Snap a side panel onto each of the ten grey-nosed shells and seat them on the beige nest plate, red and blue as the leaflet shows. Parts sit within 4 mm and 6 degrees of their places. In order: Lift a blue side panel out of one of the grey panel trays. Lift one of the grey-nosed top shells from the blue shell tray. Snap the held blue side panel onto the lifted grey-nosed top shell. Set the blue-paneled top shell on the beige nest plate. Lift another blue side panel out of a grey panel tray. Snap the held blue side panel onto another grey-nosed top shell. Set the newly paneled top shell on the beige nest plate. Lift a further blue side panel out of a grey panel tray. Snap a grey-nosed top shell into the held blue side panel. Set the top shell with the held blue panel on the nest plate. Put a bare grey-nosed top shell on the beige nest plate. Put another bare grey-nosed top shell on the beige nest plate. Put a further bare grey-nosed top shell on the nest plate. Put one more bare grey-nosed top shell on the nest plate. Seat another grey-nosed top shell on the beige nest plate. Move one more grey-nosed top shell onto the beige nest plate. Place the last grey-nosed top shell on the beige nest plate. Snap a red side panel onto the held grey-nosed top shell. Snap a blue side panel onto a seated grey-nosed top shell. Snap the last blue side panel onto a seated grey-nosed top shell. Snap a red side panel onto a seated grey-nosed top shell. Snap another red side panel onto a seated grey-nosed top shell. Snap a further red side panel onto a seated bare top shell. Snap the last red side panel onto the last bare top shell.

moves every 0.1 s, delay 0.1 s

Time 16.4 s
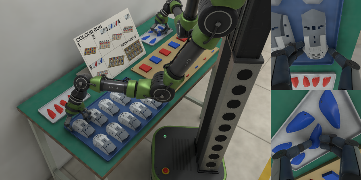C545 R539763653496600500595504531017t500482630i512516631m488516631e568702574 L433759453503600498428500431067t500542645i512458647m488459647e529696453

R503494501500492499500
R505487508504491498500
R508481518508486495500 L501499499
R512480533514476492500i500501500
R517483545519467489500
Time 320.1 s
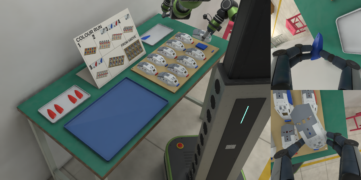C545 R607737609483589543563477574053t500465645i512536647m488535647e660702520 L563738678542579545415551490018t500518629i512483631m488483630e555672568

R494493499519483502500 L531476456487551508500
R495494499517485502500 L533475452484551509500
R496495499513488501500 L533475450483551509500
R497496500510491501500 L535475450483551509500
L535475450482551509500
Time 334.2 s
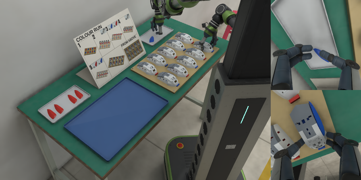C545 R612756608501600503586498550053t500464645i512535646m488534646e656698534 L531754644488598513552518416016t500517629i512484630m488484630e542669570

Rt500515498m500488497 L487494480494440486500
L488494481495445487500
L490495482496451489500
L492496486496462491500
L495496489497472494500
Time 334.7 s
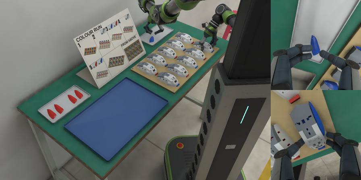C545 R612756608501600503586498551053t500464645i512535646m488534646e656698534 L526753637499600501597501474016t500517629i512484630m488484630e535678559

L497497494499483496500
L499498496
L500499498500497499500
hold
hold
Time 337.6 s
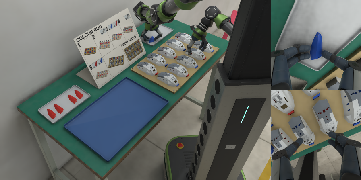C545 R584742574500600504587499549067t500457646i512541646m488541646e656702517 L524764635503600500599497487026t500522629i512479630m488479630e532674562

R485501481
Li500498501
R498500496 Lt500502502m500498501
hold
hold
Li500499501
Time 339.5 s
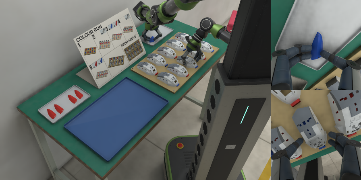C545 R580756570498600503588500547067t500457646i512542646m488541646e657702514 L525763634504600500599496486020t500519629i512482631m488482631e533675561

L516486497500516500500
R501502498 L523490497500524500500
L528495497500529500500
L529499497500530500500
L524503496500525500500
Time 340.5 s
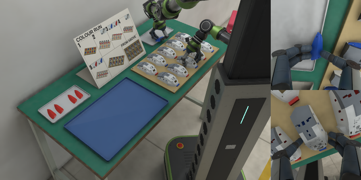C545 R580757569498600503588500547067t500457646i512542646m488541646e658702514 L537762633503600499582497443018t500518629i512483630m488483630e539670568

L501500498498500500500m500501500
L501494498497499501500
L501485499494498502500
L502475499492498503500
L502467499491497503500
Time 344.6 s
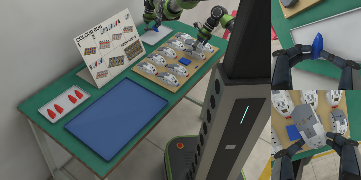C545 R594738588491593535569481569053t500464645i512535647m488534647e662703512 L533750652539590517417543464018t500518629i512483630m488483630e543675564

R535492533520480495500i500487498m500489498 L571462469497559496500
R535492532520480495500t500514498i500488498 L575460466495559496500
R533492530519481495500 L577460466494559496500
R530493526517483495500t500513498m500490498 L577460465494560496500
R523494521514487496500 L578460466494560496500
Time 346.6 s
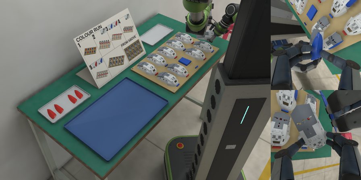C545 R612733607480576562538448577053t500464645i512535647m488534647e664703509 L604723615498581442495558581017t500518629i512484630m488483630e576683553

hold
L499499499
R499499499 L498499499
hold
hold
L499500499
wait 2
Rt500519495i500483496m500485497 L499503498
Rt500526492i500478494m500480495 L499506497500499500500
Rt500527492i500477494 L499511495
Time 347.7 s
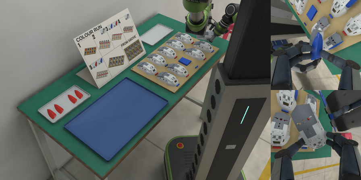C545 R612733607480576562538448577052t500465645i512535647m488534647e664703509 L603724614498581442495558581017t500518629i512484630m488483630e576683552

Rt500526493m500479495 L499514493500498499500
Rt500523494i500480495 L499514492
Rt500521495i500481496m500481496 L499512491
Rt500519495i500482496m500482496 L499510491500499499500
Rt500518496i500483497m500483497 L500508491
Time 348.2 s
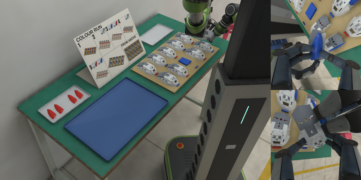C545 R612733607480576562538448577049t500467645i512533646m488533646e664703509 L603729612500581442494558581017t500518629i512484630m488483630e575686549

Ri500484497m500484497 L500505492500499499500
R499499500i500486497m500486497 L500504494
Rt500518496i500488497m500488497 L500502497
Rt500517497i500489498m500489498 L500499500500501501500
R499497501 L500497502
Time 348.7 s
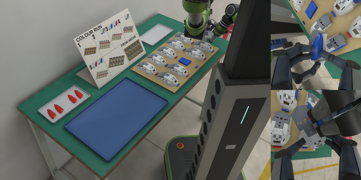C545 R612734606480576561538448577049t500465645i512532646m488532646e664703509 L603730611501581442493558581017t500519629i512484630m488484630e574686548

Rt500516497 L500496503500502502500
Ri500490498m500489498
hold
Rt500515497m500490498 L500498500
hold
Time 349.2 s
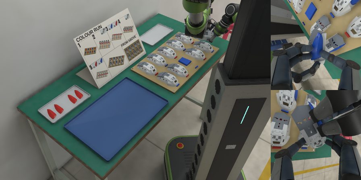C545 R612733607480576562538448577050t500465645i512532646m488532647e664703509 L603729612499581442494558581017t500518629i512484630m488483630e575685550

hold
hold
L500497501
L500494503
L500490507
L500486509500501501500
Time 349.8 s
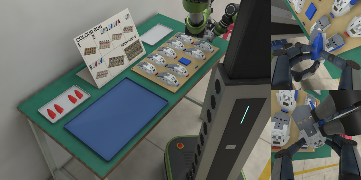C545 R612733607480576562538448577050t500465645i512532646m488532647e664703509 L603728613499581442494558581017t500518629i512484630m488483630e575685551

L500486510
L500488508
L500492505
hold
hold
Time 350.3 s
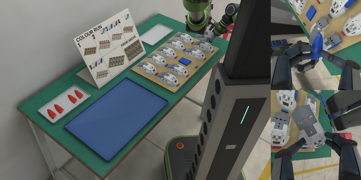C545 R612733607480576562538448577050t500465645i512532646m488532647e664703509 L603724616497581442494558581017t500518629i512484630m488483630e576682554

hold
hold
L500494506
L499489515499500500500t500498499i500500501m500501499
R498500497500501500500 L499479532498500501500
R496500496499502500500 L499471546497501501500
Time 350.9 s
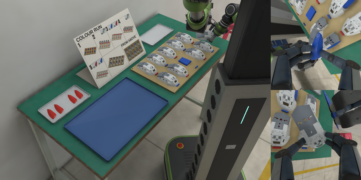C545 R612733607480576562538448577050t500465645i512532646m488532647e664703509 L603722619497581441494559581017t500518629i512483631m488483630e577678558

R494501493498503500500 L499464556497501502500
R492501491496504500500 L499461558497501501500
R490502488495506500500 L498466549498501501500
R487503485494507500500 L498473537
R484503481492509500500 L498483520
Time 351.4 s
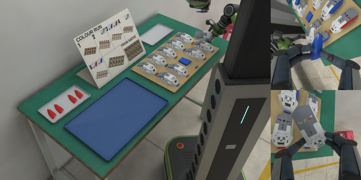C545 R610734604483579559542452576050t500465645i512532646m488532647e664703509 L602709640495578437494562578017t500518629i512483631m488483630e581650579

R481504478491511501500
R479504477490512501500 L499496502t500499500i500501499
R478505476490512501500
R477505475489513501500
R477505475489513501500
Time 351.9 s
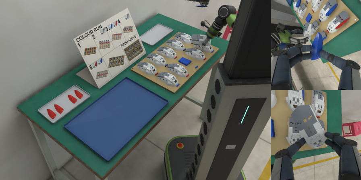C545 R603736596491585551554461575050t500465645i512532646m488532647e663703510 L602707644495578437494562578017t500518629i512483631m488483630e581644582

R477505475489513501500
R477506475489513500500
R477506475489513500500
R477506474489513501500
R478505475489513501500
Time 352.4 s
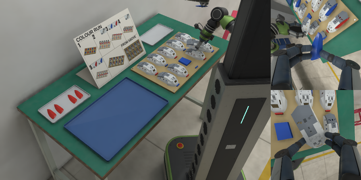C545 R594739586499592539567471569050t500465645i512532646m488532647e661703512 L602707644495578438494562578017t500518629i512483631m488483630e581644582

R478505475489513501500
R478505476489513501500
R479505476489513501500
R480505477490512501500
R482504479491511501500
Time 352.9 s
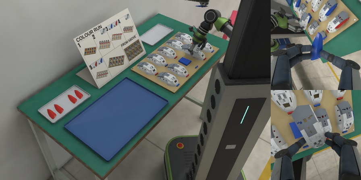C545 R586741576504597525579482559050t500465645i512532646m488532647e658702514 L602707644495578438494562578017t500518629i512483631m488483630e581644582

R485504482493509501500
R487503485494507500500
R490503488495505500500
R492502491496504501500
R495501494497503501500
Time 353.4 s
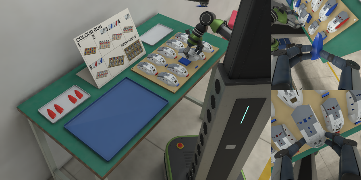C545 R581743570506599515585487552050t500465645i512532646m488532647e656702514 L602707644495578438494562578017t500518629i512483631m488483630e581644582

hold
hold
hold
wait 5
L500498497
hold
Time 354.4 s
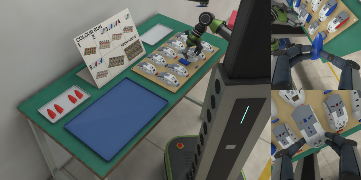C545 R580743569506599513586488550050t500465645i512532646m488532647e656702515 L602707644495578438494562578017t500518629i512483631m488483630e581644582

hold
L499499497
hold
hold
hold
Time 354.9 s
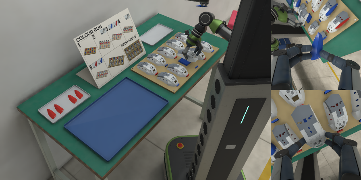C545 R580743569506599513586488550050t500465645i512532646m488532647e656702515 L602706643495578438494562578017t500518629i512483631m488483630e581645581

R500502499
R500506499501500499500
R500512499
R500516499
R500520499
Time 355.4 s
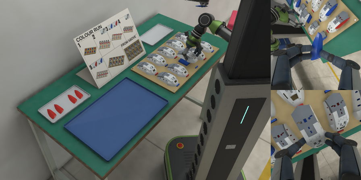C545 R580746569507599514586487550050t500465645i512532646m488532647e656702514 L602706643495578438494562578017t500518629i512483630m488483630e581645581

R501522498
R501521498
R501518498
R500512499
R500508499
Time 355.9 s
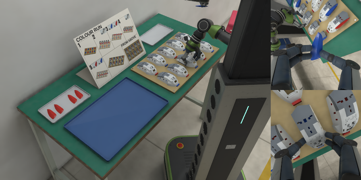C545 R580754569507599514586487550050t500465645i512532646m488532647e657702513 L602706643495578438494562578017t500518629i512483630m488483630e581645581

hold
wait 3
R500500499t500507499i500495499m500494499
Rt500499500i500499500m500499500
Rt500498500i500501500m500501500 Li500502499m500501501
Rt500497500i500503500m500503500
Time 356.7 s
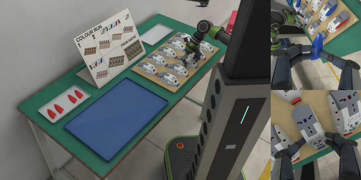C545 R580755569507599514586487550053t500464645i512533646m488533647e657702513 L602706643495578438494562578017t500518629i512483630m488483630e581645581

Rt500497500i500504500m500504500
Rt500493500i500508500m500508500
hold
Rt500496500
Rt500499500
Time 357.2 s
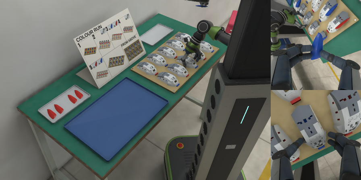C545 R580755569507599514586487550068t500457645i512542646m488542647e657702513 L602706643495578438494562578017t500518629i512484630m488483631e581645581

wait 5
R500500500499501501500
R500501500498501502500
R500503501496502503500
R500504501494502505500
R500505501494502506500
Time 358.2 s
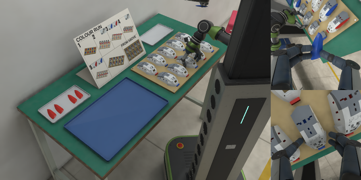C545 R580756569504599510587491549068t500457645i512542646m488542647e657702514 L602706643495578438494562578017t500518629i512484630m488483631e581645581

R500504501494502505500
R500503500495501504500
hold
hold
hold
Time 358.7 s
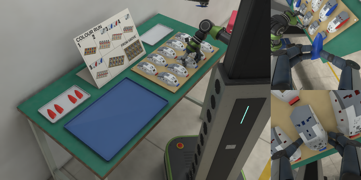C545 R580757569499600504588499548068t500457645i512542646m488542647e657702514 L602706643495578438494562578017t500518629i512484630m488483631e581645581

R500500499 Lm500502499
hold
hold
Rt500505500i500495500m500495500
hold
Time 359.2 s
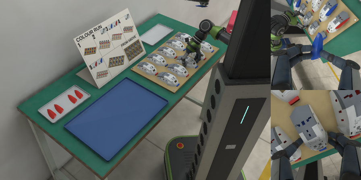C545 R580757569499600504588499548066t500457645i512541646m488541647e657702514 L602706643495578438494562578017t500518629i512484630m488484631e581645581

Rt500505500i500495500m500495500
Rt500505500i500495500m500495500
Rt500512498i500491499m500491498
Rt500524495i500482497m500482497
Rt500532490i500475494m500475494
Rt500528492i500477495m500478495
R500500500500501500500m500477495
Rt500524494i500479496m500479496
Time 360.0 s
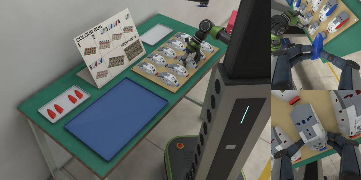C545 R580757569499600503588499548055t500464645i512537646m488536646e657702514 L602706643495578438494562578017t500518629i512484630m488484631e581645581

R500497500t500522495i500480496m500481496 L500499498
R500494499t500520496i500481497m500482497
R500485500i500482497m500483497
R501474500t500519496i500483497
R501464504502497501500m500484497
R503459510504494501500
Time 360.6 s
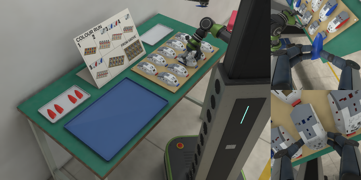C545 R580751570499600504588499548055t500464645i512537647m488536646e657702515 L602706643495578438494562578017t500518629i512484630m488484631e581645581

R505463518508489501500
R507472528511485501500
R509480535514481501500 L495498498499499499500
R511487540516478502500 L489495498497496496500
R512490542518476502500 L476491496495492492500
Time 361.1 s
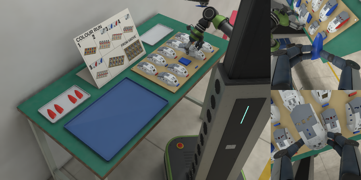C545 R583740581494598518577493564055t500464645i512537647m488536646e655702518 L601706643497577437494563577017t500518629i512484630m488484631e580645582

R513491543518475502500 L463488492492487488500
R513491543519476501500 L454493485493485489500
R514491543519476500500 L452504476496486493500
R515491542519476499500 L460519466500489499500
R516489542519476499500 L472533458504492506500
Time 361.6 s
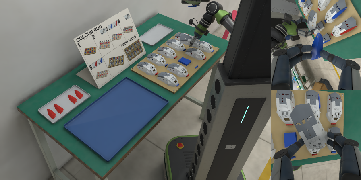C545 R587737599483591538553476582055t500464645i512537647m488536646e654701523 L586706638516573434489568572017t500518629i512484630m488484631e567661576

R517489539519478499500 L485540456505496509500
R516490536518479499500 L494540459504498509500
R514492530515483499500 L499534468
R510494524511487499500t500518496i500484497m500485497 L501525477
R506496516507492499500 L501516486
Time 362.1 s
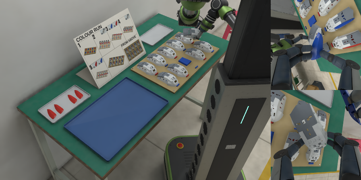C545 R592733613471581550530457585055t500464645i512537647m488536646e655700526 L583720624512577438480563575017t500518629i512484630m488484631e566679560

R503498508504495500500
hold
R501499500
R501499499501500500500
hold
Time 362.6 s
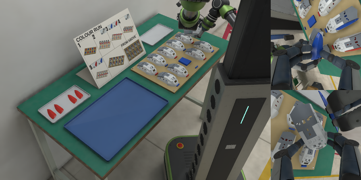C545 R593733615469580552526455585055t500464645i512537647m488536646e655700527 L583722622512577438479563575017t500518629i512484630m488484631e566680559

hold
R500499499
hold
L500499500
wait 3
Rt500522495i500480496m500482497 L501503497
Rt500531490i500473493m500475494 L501506495500501501500
Rt500532490m500474494 L502510492500502501500
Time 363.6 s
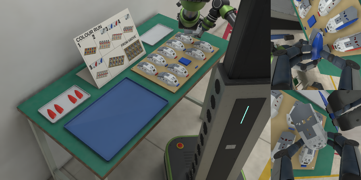C545 R593732615469579552526454585055t500464645i512537647m488536646e655700527 L583722622512577438479563575017t500518629i512484630m488484631e566680559

Ri500473493 L502512490500503501500
Rt500530491 L502512489
L502511489
L501508490
L501507491
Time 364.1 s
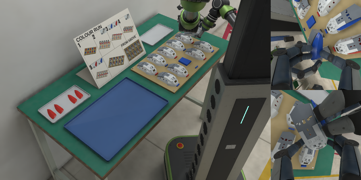C545 R593732615469579552526454585054t500465645i512536646m488536646e655700527 L584727619509577437481563575017t500518629i512484630m488484631e566683555

Rt500529491i500474493m500476494 L501505492501499499500
L501504493i500500501
Ri500476494m500477495 L500502496500500500500
L500499499499501501500
L500497502
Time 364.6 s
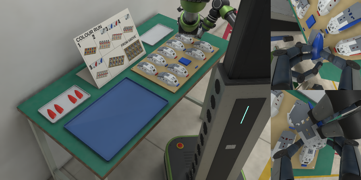C545 R593733614470580552525454585054t500463645i512535646m488535646e655700526 L584728617510578438481563576017t500518629i512484630m488484630e566684554

L500496503499501502500
L500497503
hold
hold
hold
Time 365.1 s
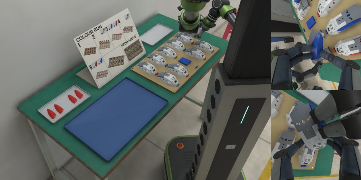C545 R593732615469579552526454585054t500464644i512536646m488535646e655700527 L584727619507577437481563575017t500518629i512484631m488484631e567683556

Rt500528492m500478495
Rt500525494i500479495m500480496 Lt500499500m500501500
Rt500523495i500481496m500482497 Lt500501500i500499500m500499500
Rt500521496i500482496m500484497 Lt500503500i500498500m500498500
Rt500520496i500483496 Lt500504500i500496500m500496500
Rt500519496i500483497m500485497 Lt500505500i500495500m500495500
Ri500484497 Lt500504500i500493500m500493500
Lm500495499
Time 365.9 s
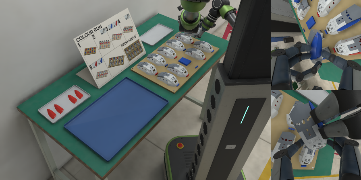C545 R593732615469579552526454585055t500464645i512536646m488536647e655700527 L584727619507577437481563575026t500523629i512480631m488479631e567683556

Rt500518497 Li500498500
Rm500486498 Lm500500499
L500499499m500501500
L500496501
L499492505
R499500498499501500500 L499487512499498500500
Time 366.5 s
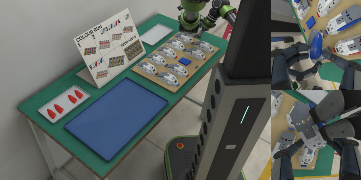C545 R593732615469580552526454585055t500463645i512536646m488536647e655700527 L584727619507577437481563575031t500524629i512476631m488477630e567682556

R498500495498502500500 L498483518498494500500
R496502488496505500500 L498484523496485500500
R494504481493509500500 L498487525494475500500
R491507472489514499500 L498495524491464500500
R489508465486518499500 L498501523489456500500
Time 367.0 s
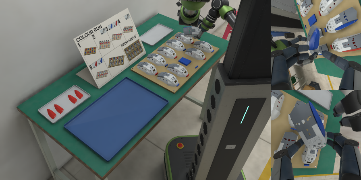C545 R592733612473582550531458585055t500463645i512536646m488536647e655700525 L583722627518574435468567567031t500524629i512476631m488477630e565673566

R487509460484520499500 L498507521488450500500
R487510457483522499500 L498509520487447500500
R487511456483522499500 L498510519487446500500
R487511456483522499500 L499510519486446500500
R487511456482522500500 L499510519486446500500
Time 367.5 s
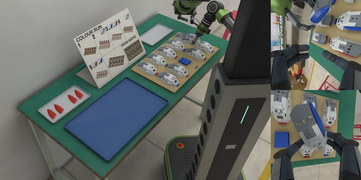C545 R588738596487592537554475580055t500463645i512536646m488536647e655701521 L584724636559564450438575522031t500524629i512476631m488477630e558666573

R487511456482522500500 L500511518486446501500
R487511456482523499500 L500511518486446501500
R487511457482522499500 L501511518486446501500
R488510460484521499500 L501510517486446500500
R489509464486518500500 L502510517486446500500
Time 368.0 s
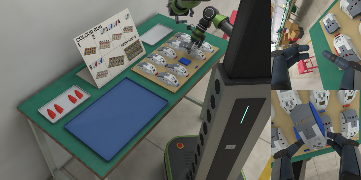C545 R583742579497599517576491564055t500463645i512536646m488536647e655702517 L584729644581558491443573462031t500524629i512476631m488477630e552671569

R492507472489514500500 L503510517486446500500
R495505479492510500500 L503510516486446499500
R497503488495506500500 L500509512485446499500
L495508505484446499500
L485507490481447499500
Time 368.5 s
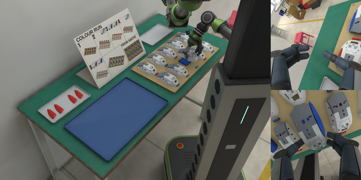C545 R580745569499600504586498552055t500463645i512536646m488536647e656702515 L584733652570561537488562422031t500524629i512476631m488477630e553682557

L475506474478447498500
L463505457475448496500
L455504445473449495500
L450503438472449494500
R501499499 L448503435472450494500
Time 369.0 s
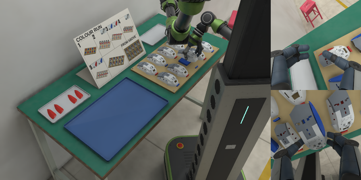C545 R580745569499600504586499551055t500463645i512536646m488536647e656702516 L572735640538574555548535420031t500524629i512476631m488477630e551695535

L447503434472450494500
L447503434472450494500
L447503435471449494500
L447503435471449494500
L447503436471449494500
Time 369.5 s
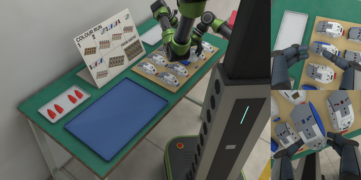C545 R580745569499600504586499551055t500463645i512536646m488536647e656702516 L551737615512591541592505462031t500524629i512476631m488477630e551701515

L447503436471450494500
L450503441473453495500
L456503447476458495500
L465502459481468497500
L476502470486477498500
